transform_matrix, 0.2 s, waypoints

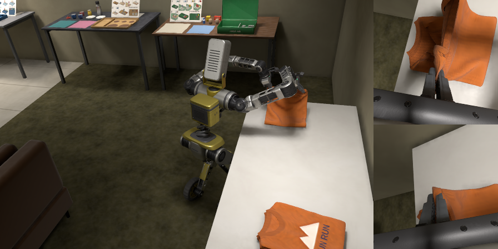R 488 -414 974, 43 -51 -75, -88 -44 -20, 5. L 394 -226 975, 34 -26 -90, -87 -44 -20, 5. Base. Camera -1442 -1224 2133, 57 59 -57, 67 -74 -9
right matrix: 0.226 -0.875 0.428 0.488 -0.741 -0.440 -0.507 -0.414 0.632 -0.202 -0.748 0.974; gripper: 0.005
left matrix: 0.348 -0.875 0.337 0.394 -0.858 -0.442 -0.262 -0.226 0.378 -0.197 -0.904 0.975; gripper: 0.005
base: 0.000 0.000 0.000

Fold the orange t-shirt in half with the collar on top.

right matrix: 0.226 -0.874 0.429 0.484 -0.740 -0.441 -0.508 -0.420 0.633 -0.203 -0.747 0.974; gripper: 0.000
left matrix: 0.349 -0.874 0.338 0.391 -0.857 -0.443 -0.262 -0.231 0.379 -0.198 -0.904 0.976; gripper: 0.000
base: 0.000 0.000 0.003
